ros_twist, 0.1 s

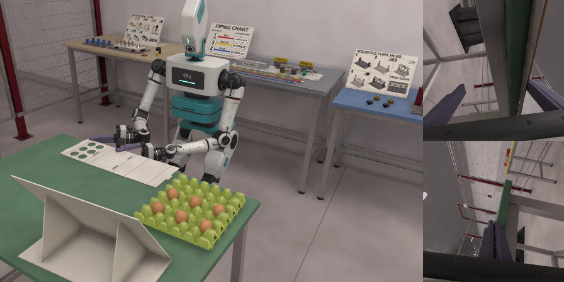R 604 -271 804, 71 -70 7, 0 -10 -99, 2. L 627 -77 739, 84 -54 -1, 1 -1 100, 128. Base. Camera 1740 986 1613, -79 -41 -45, -48 88 4

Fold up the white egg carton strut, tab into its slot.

right_twist: {linear: {x: 0.001, y: 0.004, z: 0.014}, angular: {x: -0.96, y: 0.00, z: -0.01}}
right_gripper: {position: 0.000}
left_twist: {linear: {x: 0.000, y: 0.000, z: 0.000}, angular: {x: 0.00, y: 0.00, z: 0.00}}
left_gripper: {position: 0.128}
cmd_vel: {linear: {x: 0.000, y: 0.000}, angular: {z: 0.00}}
